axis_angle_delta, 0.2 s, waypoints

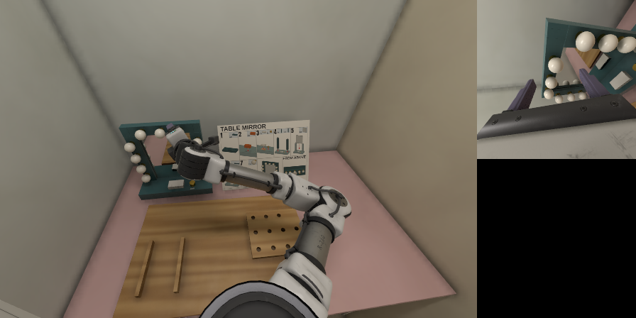R 669 344 322, 71 65 -29, 1 -41 -91, 86. Base. Head 15 42. Camera 251 22 669, 72 19 -67, 26 -97 0

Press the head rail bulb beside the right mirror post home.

position: 0.4 -0.5 0.8; rotation: 0.07 0.95 0.32 9.5
base: 0.0 0.0 0.0
